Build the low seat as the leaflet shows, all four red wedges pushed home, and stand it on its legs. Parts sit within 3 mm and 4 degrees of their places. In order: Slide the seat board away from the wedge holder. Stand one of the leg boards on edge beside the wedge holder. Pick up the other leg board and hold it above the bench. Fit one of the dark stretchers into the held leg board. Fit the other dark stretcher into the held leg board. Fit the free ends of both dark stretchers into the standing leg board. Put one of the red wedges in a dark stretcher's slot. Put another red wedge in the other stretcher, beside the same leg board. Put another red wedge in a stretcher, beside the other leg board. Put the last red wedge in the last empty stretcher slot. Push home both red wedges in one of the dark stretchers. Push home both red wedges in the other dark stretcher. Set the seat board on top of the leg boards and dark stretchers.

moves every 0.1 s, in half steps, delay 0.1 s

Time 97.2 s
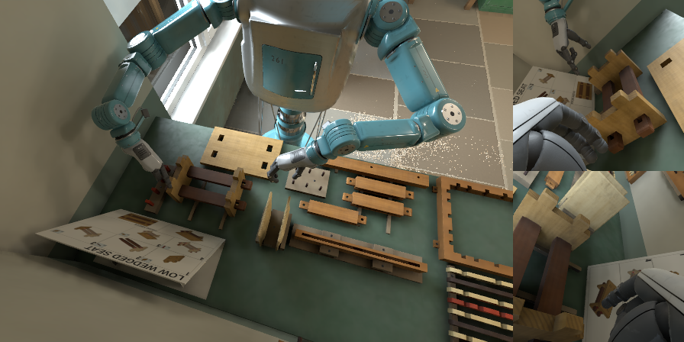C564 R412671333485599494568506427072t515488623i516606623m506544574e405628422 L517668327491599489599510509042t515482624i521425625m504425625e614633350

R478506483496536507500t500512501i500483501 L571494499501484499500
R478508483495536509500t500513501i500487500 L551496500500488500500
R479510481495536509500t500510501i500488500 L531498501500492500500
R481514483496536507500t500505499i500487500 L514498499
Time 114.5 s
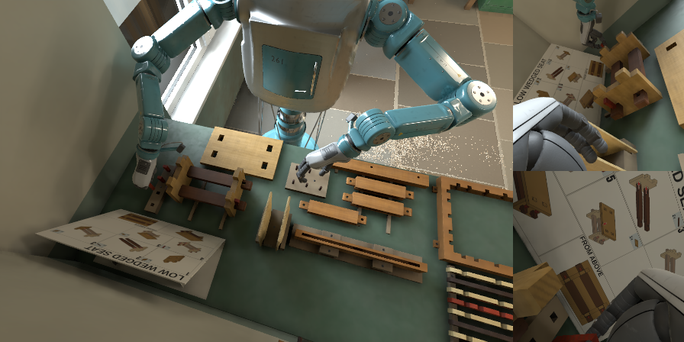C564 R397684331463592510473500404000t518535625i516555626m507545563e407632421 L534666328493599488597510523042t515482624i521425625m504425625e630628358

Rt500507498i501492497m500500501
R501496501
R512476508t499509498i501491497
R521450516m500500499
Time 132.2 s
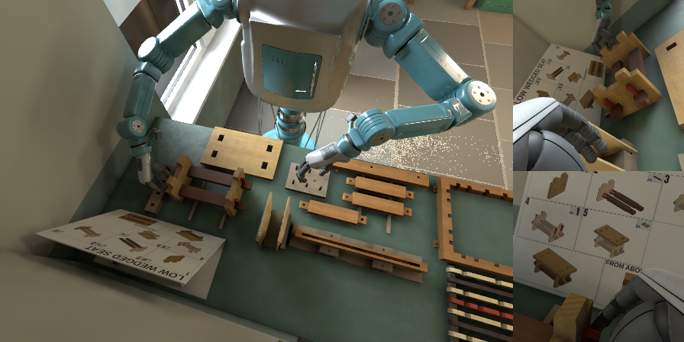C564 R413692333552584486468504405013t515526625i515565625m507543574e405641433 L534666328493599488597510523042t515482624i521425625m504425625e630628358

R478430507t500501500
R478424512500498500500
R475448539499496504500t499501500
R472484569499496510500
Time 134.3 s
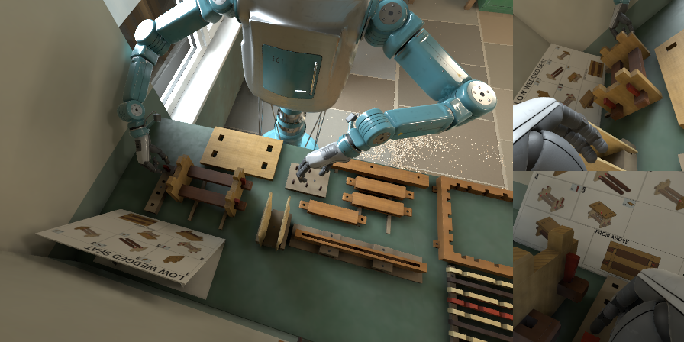C564 R403699354545589488473500404013t515527625i515566625m507543574e400638452 L534666328493599488597510523042t515482624i521425625m504425625e630628358

Rt500504500i500497500
Rt500506500i500495500
Rt500506500
Rt499506500i500495500
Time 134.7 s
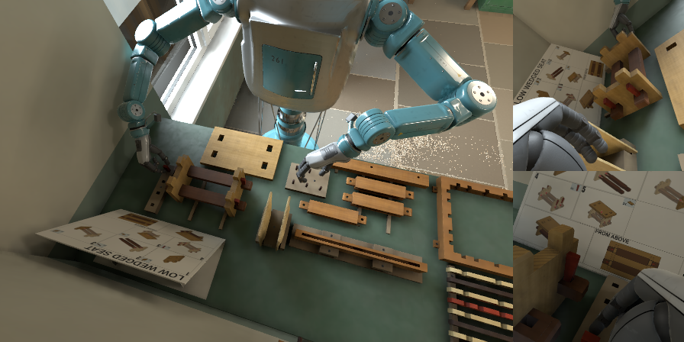C564 R403699354545589488473500404007t516531625i515563625m507543574e400638452 L534666328493599488597510523042t515482624i521425625m504425625e630628358

Rt500505500i501495500
Rt500505500i501495500
Rt500506500i501495500
Rt500503499i500497499
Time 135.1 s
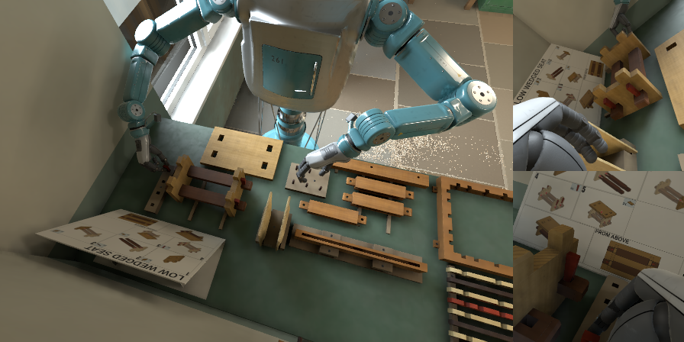C564 R403699354545589488473500404000t515536625i516559626m507543574e400638452 L534666328493599488597510523042t515482624i521425625m504425625e630628358

Rt501506497i501494497m500500499
Rt501509496i501491496m500500497
R500498500
R500478500t501509497m500500497
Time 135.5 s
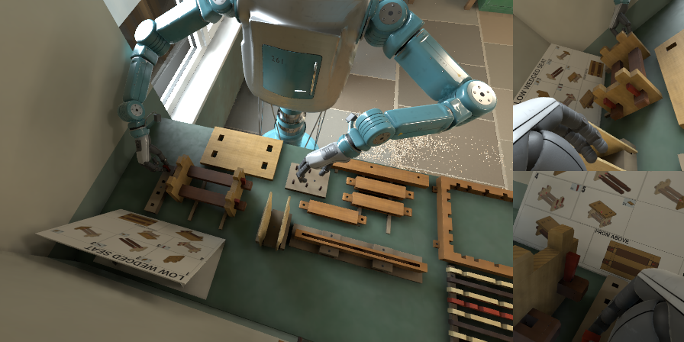C564 R403699354545589488473500404000t515537624i516558625m507544573e400638452 L534666328493599488597510523042t515482624i521425625m504425625e630628358

R500456500m500500497
R500448500m500500497
R500452500
R500464500m500500497
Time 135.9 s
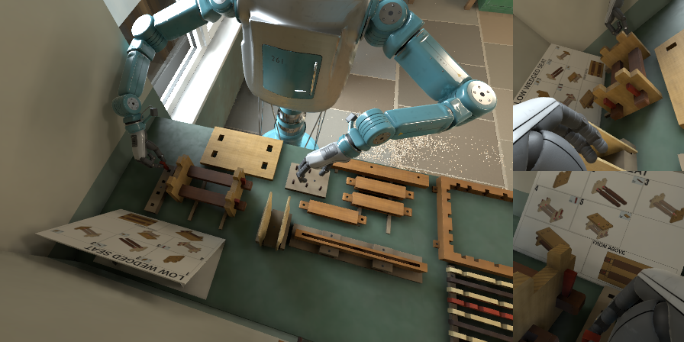C564 R403690354545589488473500404000t515537624i516558625m507544569e399634453 L534666328493599488597510523042t515482624i521425625m504425625e630628358

R499476499
hold
R500496500m500500497
hold
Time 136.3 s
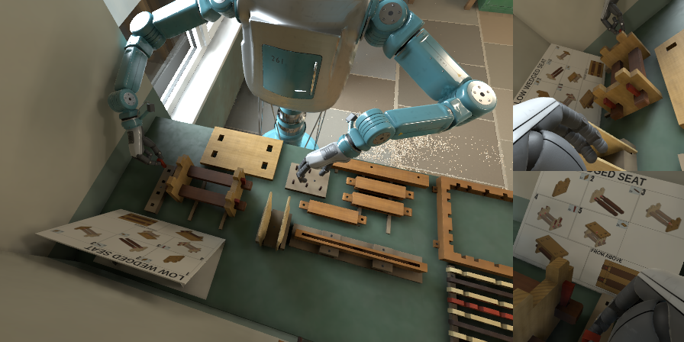C564 R403686354545589488473500404000t515537624i516558625m507544566e398632454 L534666328493599488597510523042t515482624i521425625m504425625e630628359

R500500500
Rm500501498
hold
R500502500
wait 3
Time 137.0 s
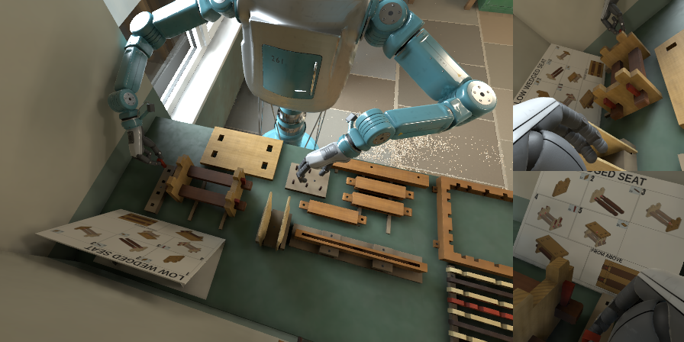C564 R403686354545589488473500404000t515537624i516558625m507545563e398632454 L534666328493599488597510523042t515482624i521425625m504425625e630628358

R516482501500504497500
R533462500497506494500
R547448499495508493500
R555452499497510492500t500508498
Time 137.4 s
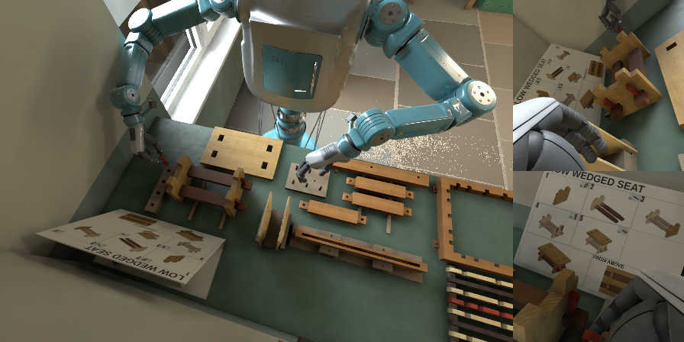C564 R406682354546588486471500404000t515537624i516558625m507545563e398630455 L534666328493599488597510523042t515482624i521425625m504425625e630628358

R548488495i501493498
R535528494498502496500
R524540495
R513530498
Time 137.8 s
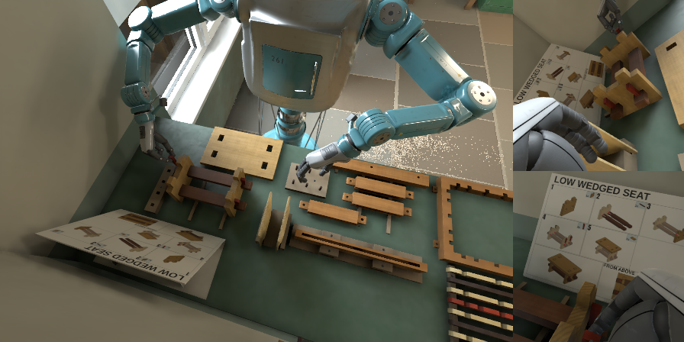C564 R417681353549585482467500406000t515538624i516558625m507545563e397630457 L534666328493599488597510523042t515482624i521425625m504425625e630628359

R506516500
hold
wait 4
R499498499
hold
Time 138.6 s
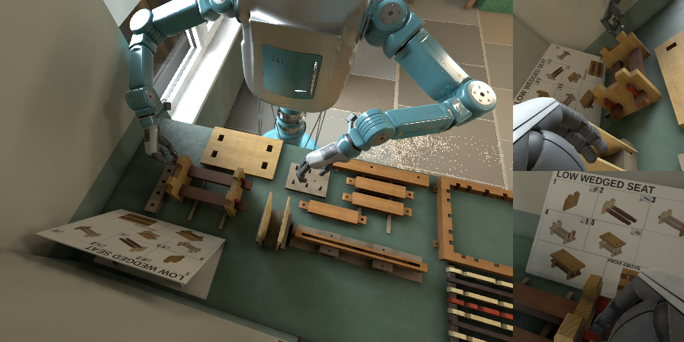C564 R418683353549585482467500406000t515538624i516558625m507545563e398631456 L534666328493599488597510523042t515482624i521425625m504425625e630628358

hold
hold
R503506500500498500500
R503512500
R503514500501498499500
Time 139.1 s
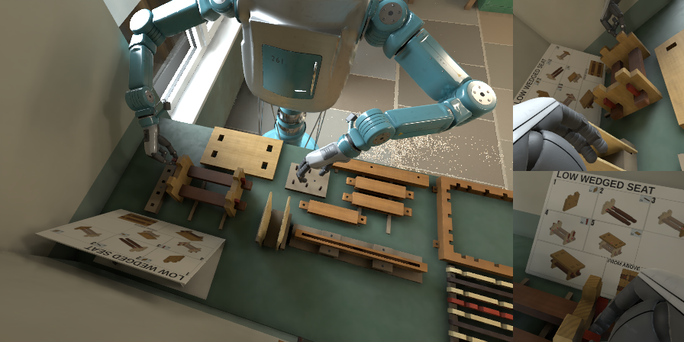C564 R418684353549585482467499406000t515538624i516558625m507545563e398632456 L534666328493599488597510523042t515482624i521425625m504425625e630628359

R500512500
R500512500
R500512500
R501510501
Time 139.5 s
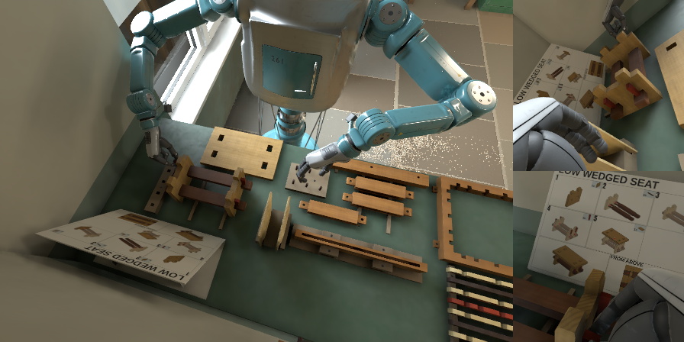C564 R418686353550585483468500405000t515538624i516558625m507545563e398633455 L534666328493599488597510523042t515482624i521425625m504425625e630628358

hold
hold
R499514501500500500500t502513495i502486495m500500501
R499524501499502499500t503522491i504478491
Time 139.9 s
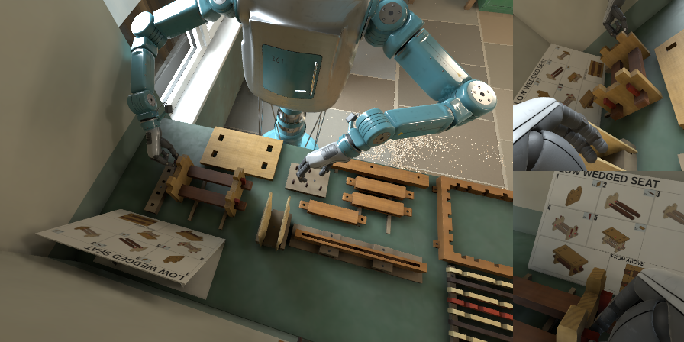C564 R418687353550585483468500405000t515538624i516558625m507545563e398633455 L534666328493599488597510523042t515482624i521425625m504425625e630628359

R500528500500502497500t503525489i504476489
R500530500500502497500i505476489
R501528501500502497500m500500499
R501524501
